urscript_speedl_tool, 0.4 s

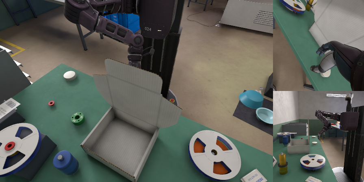R -6 523 510, 0 100 -1, -11 -1 -99, 44, tips 13 11 105, 20 68 106, 5 68 105, -8 34 56, -18 33 50. Base. Camera 617, -1 74 67, 100 1 0

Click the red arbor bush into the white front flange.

speedl(in_tool([0.002, 0.000, 0.000, 0.00, 0.00, 0.00]), a=5)
rq_move(115)
set_thumb([0.000, 0.000, 0.000])
set_index([0.000, 0.000, 0.000])
set_middle([0.000, 0.000, 0.000])
set_ring([0.000, 0.000, 0.000])
set_little([0.000, 0.000, 0.000])
set_base([-0.073, -0.204, -0.369])
